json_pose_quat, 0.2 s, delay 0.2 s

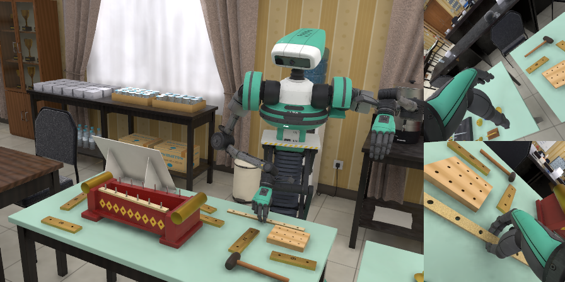R 325 -87 15, 1 2 -100, 97 -26 1, 22, tips 15 25 125, 24 62 126, 6 61 126, -10 40 66, -21 39 60. L 437 300 414, -1 0 -100, -97 24 1, 96, tips 15 12 123, 21 -106 124, 4 -106 125, -13 -107 122, -28 -104 102. Base. Camera 1902 -36 867, -94 -18 -30, -20 98 4
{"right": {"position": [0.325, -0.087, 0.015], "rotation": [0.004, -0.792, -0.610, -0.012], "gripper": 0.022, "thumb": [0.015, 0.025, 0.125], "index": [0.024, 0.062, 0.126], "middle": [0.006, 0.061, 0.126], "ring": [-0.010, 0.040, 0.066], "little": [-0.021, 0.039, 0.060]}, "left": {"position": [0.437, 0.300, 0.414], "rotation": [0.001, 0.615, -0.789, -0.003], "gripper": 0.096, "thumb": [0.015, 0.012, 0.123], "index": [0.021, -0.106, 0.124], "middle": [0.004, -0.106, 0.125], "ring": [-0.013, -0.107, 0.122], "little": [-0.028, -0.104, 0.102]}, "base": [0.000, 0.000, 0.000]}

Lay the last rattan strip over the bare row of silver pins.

{"right": {"position": [0.325, -0.086, 0.015], "gripper": 0.004, "thumb": [0.017, 0.048, 0.119], "index": [0.022, 0.050, 0.123], "middle": [0.006, 0.055, 0.122], "ring": [-0.010, 0.040, 0.062], "little": [-0.020, 0.039, 0.057]}}
